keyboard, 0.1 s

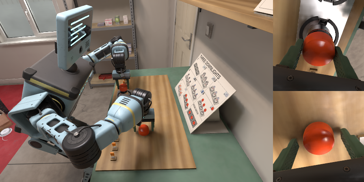R -11 608 521, -1 100 0, -100 -1 2, 80. L -134 552 845, -1 100 1, -100 -1 2, 56. Base. Camera 643, -5 57 82, 100 8 0

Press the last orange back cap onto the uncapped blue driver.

R> f1 L> f6 x9
